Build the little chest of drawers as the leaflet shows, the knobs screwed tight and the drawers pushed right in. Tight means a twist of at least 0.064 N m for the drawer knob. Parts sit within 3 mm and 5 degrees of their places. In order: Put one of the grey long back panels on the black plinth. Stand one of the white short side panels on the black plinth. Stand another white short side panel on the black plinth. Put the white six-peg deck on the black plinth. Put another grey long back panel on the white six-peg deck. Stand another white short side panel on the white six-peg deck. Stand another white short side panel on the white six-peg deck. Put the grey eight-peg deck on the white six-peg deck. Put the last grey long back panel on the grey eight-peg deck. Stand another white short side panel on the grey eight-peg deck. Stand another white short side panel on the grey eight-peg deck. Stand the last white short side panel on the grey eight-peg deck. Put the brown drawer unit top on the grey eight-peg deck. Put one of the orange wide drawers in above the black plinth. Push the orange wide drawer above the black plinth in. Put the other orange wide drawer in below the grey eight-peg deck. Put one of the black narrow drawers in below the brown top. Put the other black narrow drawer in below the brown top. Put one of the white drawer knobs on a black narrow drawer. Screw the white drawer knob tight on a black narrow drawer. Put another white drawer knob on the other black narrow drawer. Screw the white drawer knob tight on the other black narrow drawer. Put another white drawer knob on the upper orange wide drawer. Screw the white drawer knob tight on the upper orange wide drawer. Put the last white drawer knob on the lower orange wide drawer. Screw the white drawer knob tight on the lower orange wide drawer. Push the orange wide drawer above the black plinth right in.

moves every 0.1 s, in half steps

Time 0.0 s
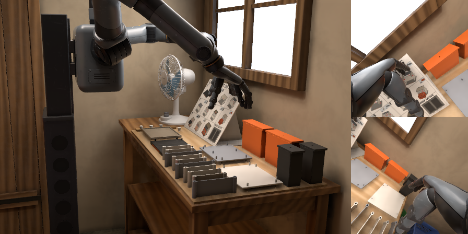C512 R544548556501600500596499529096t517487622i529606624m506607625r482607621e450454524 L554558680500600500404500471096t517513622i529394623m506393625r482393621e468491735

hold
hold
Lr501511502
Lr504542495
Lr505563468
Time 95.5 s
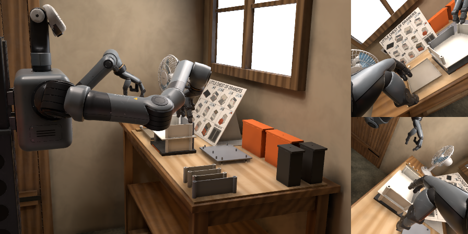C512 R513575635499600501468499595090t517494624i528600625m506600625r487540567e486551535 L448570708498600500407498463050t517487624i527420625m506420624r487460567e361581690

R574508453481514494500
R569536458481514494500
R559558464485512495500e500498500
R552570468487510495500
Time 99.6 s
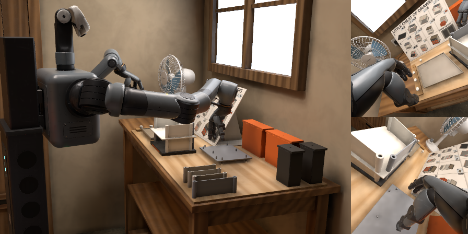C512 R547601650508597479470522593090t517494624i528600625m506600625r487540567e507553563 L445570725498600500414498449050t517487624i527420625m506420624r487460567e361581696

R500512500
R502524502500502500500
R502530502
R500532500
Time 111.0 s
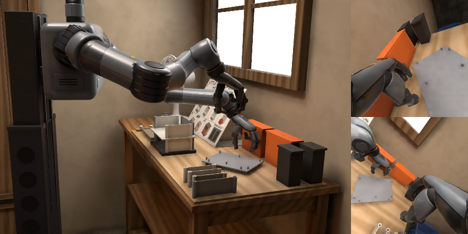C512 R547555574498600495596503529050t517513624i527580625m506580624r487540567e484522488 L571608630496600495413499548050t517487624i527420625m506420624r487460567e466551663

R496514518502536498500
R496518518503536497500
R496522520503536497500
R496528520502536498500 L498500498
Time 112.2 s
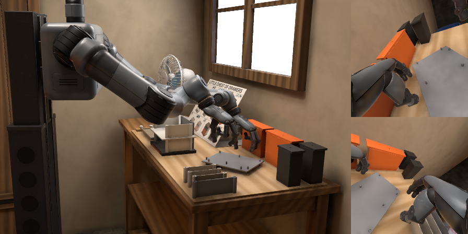C512 R545589586503600504584499446050t517513624i527580625m506580624r487540567e486541513 L571608630496600495413499548050t517487624i527420625m506420624r487460567e466551663

R495578515503534497500
R495574513503528497500
R498560510502516498500
R499546504500506500500
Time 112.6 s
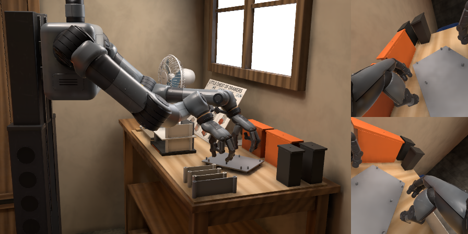C512 R544602589505600505574499433050t517513624i527580625m506580624r487540567e483548522 L571608630496600495413499548050t517487624i527420625m506420624r487460567e466551663

R500524500500502500500
hold
hold
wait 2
R500500502
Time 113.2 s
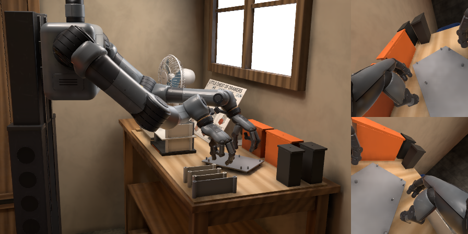C512 R544605589505600505573499432050t517513624i527580625m506580624r487540567e482549523 L571608630496600495413499548050t517487624i527420625m506420624r487460567e466551663

hold
hold
hold
R500508500 L500508500
R502516500500500498500e502498500 L500516502500500502500
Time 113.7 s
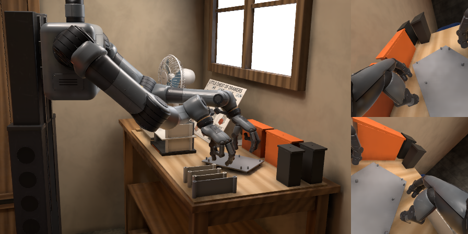C512 R544607589505600505573499432050t517513624i527580625m506580624r487540567e482549523 L570610630495600495413498548050t517487624i527420625m506420624r487460567e467551663

R500526500 L500526502
R500530498 L500530500
R500528500 L498528498
R502522500 L498522498
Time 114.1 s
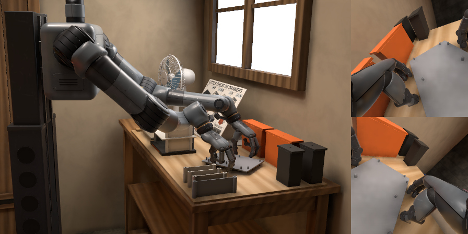C512 R545613589506600505573499432050t517513624i527580625m506580624r487540567e482550524 L570616630495600495413498549050t517487624i527420625m506420624r487460567e467552661

R501514504 L498512498
L498506498
R501502504 L497502497
R505500505 L495502495
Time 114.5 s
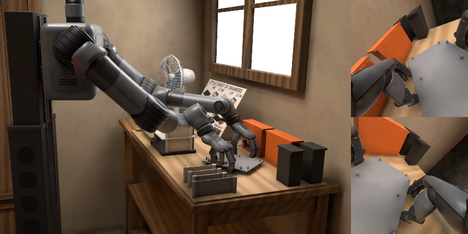C512 R545614590506600505573499432050t517513624i527580624m506580624r487540567e481551525 L570617629495600495413498548050t517487624i527420625m506420624r487460567e467552660

R505500507 L493502492
R505500507 L493500492
R505500507 L493500492
R504498509 L495500493498502502500i500501500
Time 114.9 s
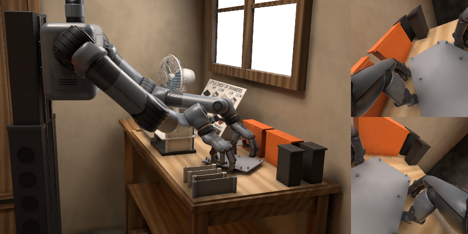C512 R546614590506600504573498432050t516513624i527579624m506580624r487540567e482550527 L569617629495600495412498548050t516486624i527419625m506420624r487460567e466553661

R504494509505498497500t502501500 L495498493495502503500
R503490507510498494500 L497494493490502506500
R501484504514498491500 L498486491486502509500i500502500
R501480504517498489500 L498482491483502511500t502501499
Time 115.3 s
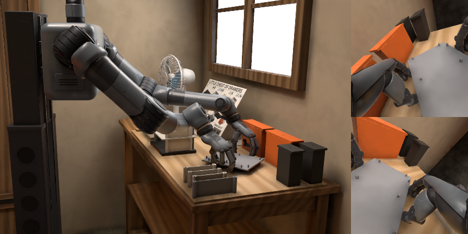C512 R546613590510599511573500432050t515513624i527580624m506580624r487540567e481551523 L569615629490599488412497547050t516486624i527420625m506420624r487460567e467552661

R501484504512498492500t503501500i500501501 L496488491
L496496489495504503500
Lt502500500
Rt504500500 L496500491
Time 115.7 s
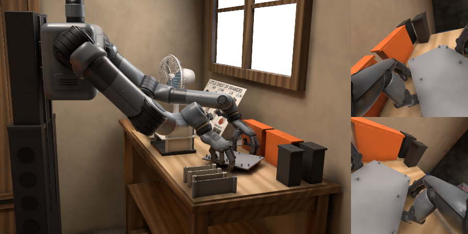C512 R546612590512598514573500432050t516514623i527581625m506580624r487540567e480552521 L570614629488598485412497548050t517487623i527420625m506420624r487460567e469550660

Lt501500501
R503492507i500500499 L494496490
R503476507t504499500 L494480490
R504460509e511486494 L494466490
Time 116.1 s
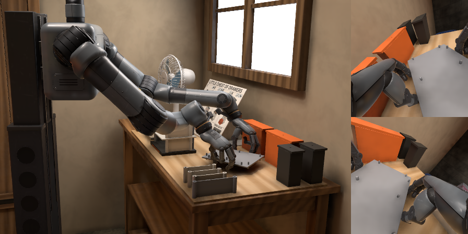C512 R546609590512598514573501432050t516513623i527580624m506580624r487540567e480551520 L570611629489598485412497548050t517487624i527420625m506420624r487460567e468550661

R504468509 L496474491
R503484507 L494492490t502500500
hold
hold
hold
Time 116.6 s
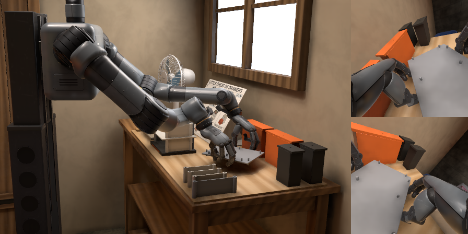C512 R546607590512598514573500432050t516513623i527580624m506580624r487540567e481550519 L570609629488598485412497548050t517486624i527420625m506420624r487460567e468550662

R503486507e501488504 L494490490e500490498
R505470507e501472504 L496476491i500502500e500474498
R505454507t504501501i500501501e502460502 L496460491e500462500
R502444509e504456501 L494450490e500460502
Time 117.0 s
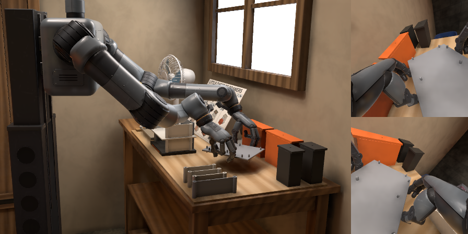C512 R546602590512598514573501432050t516513623i527580625m506580624r487540567e481545519 L570604629488598485412497548050t517486624i527420625m506420624r487460567e468545662

R502444509e504456501 L494448490e498460502
R503450507e502458502 L494456490e498460500
R505454507e502458502 L494460489e500460498
R505456507t505500500e502458502 L494462490e500460498
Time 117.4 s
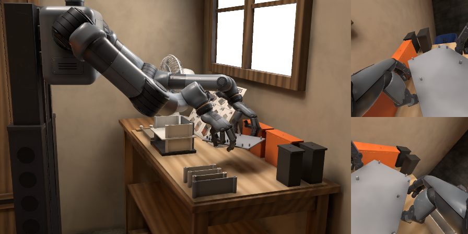C512 R546591590512598514573500432050t516514624i527580625m506580624r487540567e481536519 L570593629489598485412497548050t517486624i527420625m506420624r487460567e468536663

R503460507i500500499e501460504 L494468490e501462496
R503474507e499466506 L494480490e499468494
Lt502501500e501486494
Ri500501500
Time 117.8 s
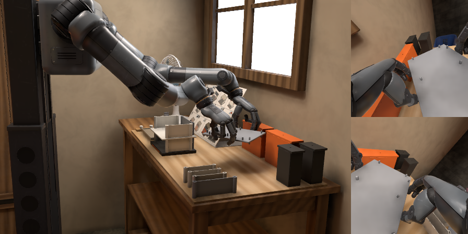C512 R546587590512598514573500432050t517513624i527579624m506580624r487540567e481530519 L569589629489598485412497548050t517486624i527420625m506420624r487460567e468529662

hold
R504492509
Rt505501499
hold
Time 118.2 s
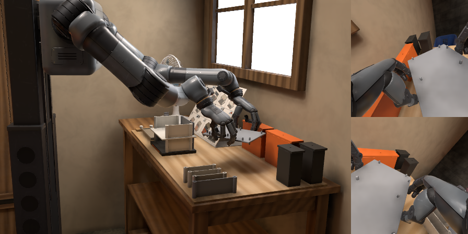C512 R546587590512598514573501432050t517513624i527580624m506580624r487540567e481530520 L570589629488598485412497548050t517487623i527420625m506420624r487460567e468530662

Li500503501
hold
R505482507 L496490489t502500501
R503462507t504501501i500501501 L494468489
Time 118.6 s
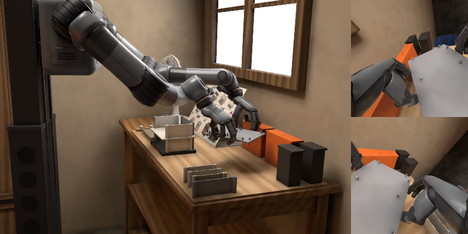C512 R546586590512598514573501432050t517513623i527580624m506580624r487540567e481530519 L570588629488598485412497548050t517487624i527420626m506420624r487460567e468530662

R503438507 L494442490i500502499
R503418507502496498500 L492424492500500502500
R505420503500490498500i500501500e518474483 L483426494500492502500t502500500
R508438500500478498500e516472473 L471444500498482500500
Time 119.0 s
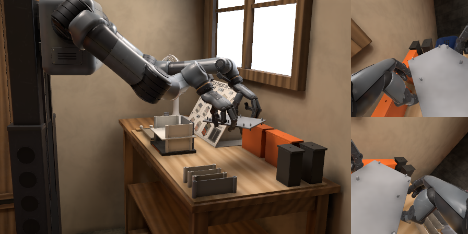C512 R546572590512598514575500434050t517514624i527580625m506580624r487540567e484526516 L569574630489598485410497544050t517487624i527420625m506420624r487460567e467528667

R511460498500470498500e510476465 L463466502498474502500
R511474498502468498500 L458480503498472502500t502500499
R510486500502466500500 L459492501498472502500
R510492502502466500500 L457498499498470500500
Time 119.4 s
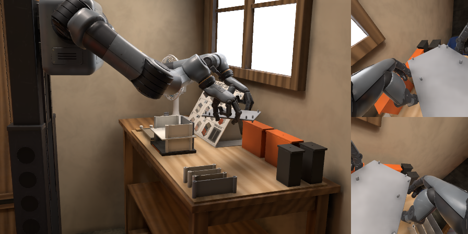C512 R547567588509598516588500453050t517514624i527580625m506580624r487540567e484522508 L562569633493598483403497524050t517487623i527420625m506420624r487460567e458534672

R512492503502466498500i500501499 L457500499498470500500
R511494505502466498500i500500499 L458500497498472502500
R511494506502466498500t505500500 L458498495498472502500
R510494508502468498500e505480479 L459498493498470500500
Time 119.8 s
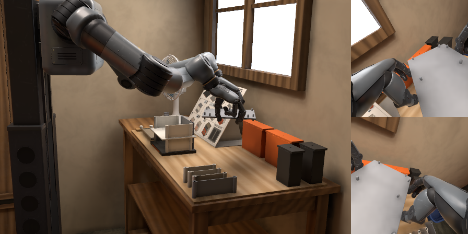C512 R550567587505598518597500475050t517514624i527580624m506580624r487540567e484520502 L554569634498598482400497500050t517487623i527420625m506420624r487460567e448540672

R510494510502468498500 L459500491498470500500i500501499
R508494512502466500500 L459500491498472500500
R509494514502466500500 L459498489498472500500t503500501
R509494516502466498500 L459498489498470502500
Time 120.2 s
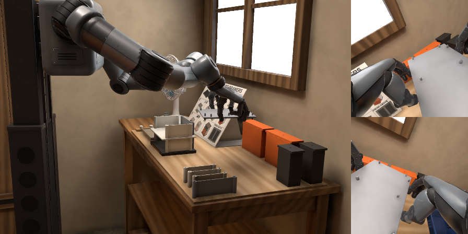C512 R552566588500598518600500496050t517513623i527580624m506580624r487540567e484516498 L546569635502598482402498479050t517487623i527420624m506420624r487460567e440545670

R506496518502466498500i500501501 L460498487498470500500i500502501
R506496518502466500500 L462498486500470500500e475514482
R506494520502466500500 L463498484500470500500e480512481
R505494522502466498500 L463498484498470500500
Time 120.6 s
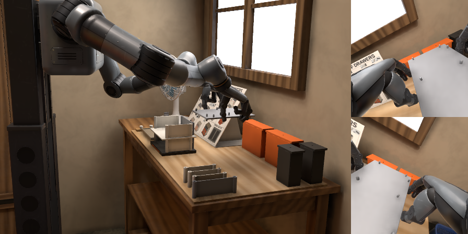C512 R554566589496598517598500520050t517514623i527580625m506580624r487540567e486512497 L538569634506598484410499456050t517487624i527420625m506420624r487460567e434548666

R503498523502468500500 L463502482498470500500
R501498525502468500500t504500500 L465502482498470500500
R500500527502466500500t504500501 L465502480498472500500
R500504527502466500500 L468504479498470500500
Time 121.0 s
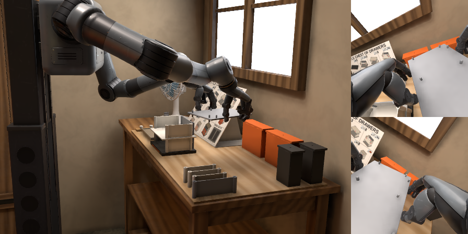C512 R556567592492598515589500545050t517514624i527580625m506580624r487540567e488509498 L529569632511598486425499434050t517487624i527420625m506420624r487460567e429552660

R498506528502466500500 L470508479500470500500
R497508530502466500500e516482520 L470510479500470500500
R496514530502468500500t503500500e517484524 L470516477498470500500
R493520531500468500500 L473522476498470498500t502500499
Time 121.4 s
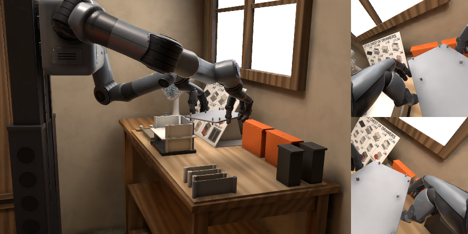C512 R557569596489598513576500564050t517514624i527580625m506580624r487540567e491505502 L522572629514598489443499418050t517487624i527420625m506420624r487460567e426554653

R491534531500466500500 L475534476500470498500
R491552531502468500500t504500499i500500499 L478552477500472500500e486506472
R490570526502476500500 L486570481498480500500i500501499e485504482
R492584519502486500500 L495584487498490500500e492500507
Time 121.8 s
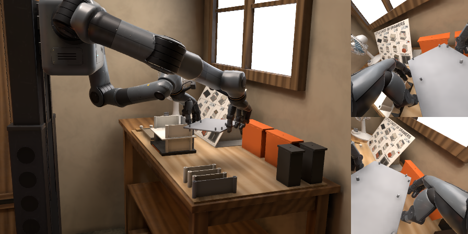C512 R557580600486599510561500579050t517514623i527580624m506580624r487540567e493507511 L516583626516598493461500408050t517487623i527420625m506420624r487460567e422556648

R491592514 L500590492e501496525
R490596510 L503590495t503500501e500496518
R490590508500498500500 L503586497e499500506
R490578508t503500501i500500501 L503574495
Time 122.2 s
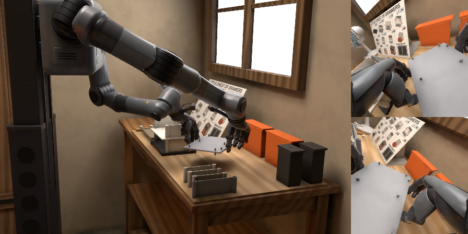C512 R557599601486599510559500580050t517513623i527580624m506580624r487540567e491516520 L515603625516599494463500407050t517487623i527420624m506420624r487460567e422555651

R490562508 L505558495
R490550508 L505544495i500501500
R492532508 L505528495t502500500i500501501
R492516508 L505510495
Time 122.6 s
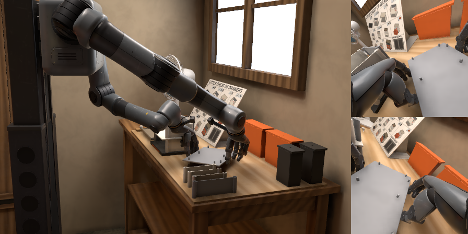C512 R557610601486599510559500580050t517513624i527580625m506580624r487540567e489521527 L515614625516599493462500407050t517487624i527420624m506420624r487460567e421555650

hold
hold
hold
R490506508499498496500 L508500493505500507500
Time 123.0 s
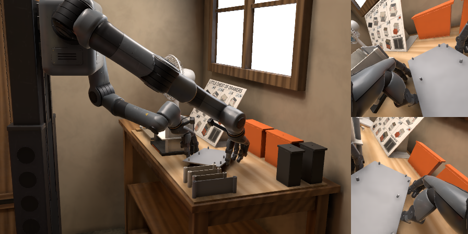C512 R557611601487599510559500580050t517513624i527580625m506580624r487540567e488522527 L515614625515599494462500407050t517487624i527420625m506420624r487460567e421555650

R490514510496498489500t503500500 L508504493511500515500e541496492
R490516510495498487500 L508506492509500514500e545492502
R490512510496498489500 L508508493506502511500e534494501
R490508510 L507506495503502507500e521496498
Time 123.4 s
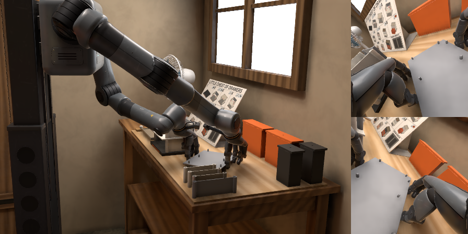C512 R557614601496600506559498581050t517513624i527580625m506580624r487540567e488523526 L515616625505600500463502407050t517487624i527420625m506421624r487460567e429554649

R490506510 L505502495
R490504510 Lm500499500
hold
Ri500501499 L505502497i500501499
hold
R492502510 L503502497m500499501
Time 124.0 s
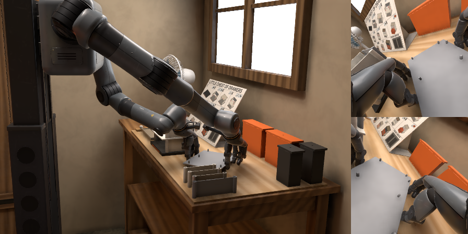C512 R557614601496600506559498581050t517514624i527580624m506580624r487540567e487523527 L515616625505600500463502407050t517487624i527420624m506420624r487460567e429554649

R501500506t502500500 L495500497t501500500i500501500
R508492500 L486496499
R511468498e514478483 L485490495
R509440498500502500500i500500501 L488484489
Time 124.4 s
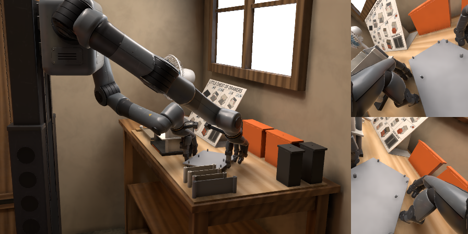C512 R558611601495600506558498581051t519513624i527581624m506580624r487540567e489521526 L513615625505600500462502407050t518487624i526421624m506419625r487460567e427555650

R504418499500512500500t499500500i500499501 L491480484t499500500i500499500
R502406500500522500500t498500500 L492476482
R501398504500526500500 L493468478
R503394507500528500500 L496458479500502500500
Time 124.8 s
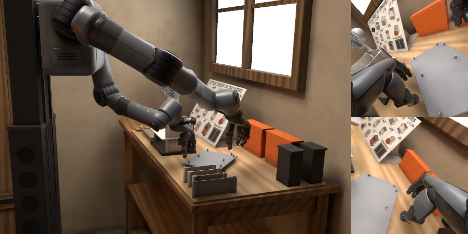C512 R559591601496600506569498572050t517513624i527580625m506580624r487540567e491515514 L511610621505600500462502407050t517487624i527420624m506419625r487460567e427555649

R503392507500530502500 L517448498502514500500
R503392507500532502500 L537442518502524500500
R503392507500530500500 L552442536500530500500e526484551
R502392509500530500500 L558444543500534500500
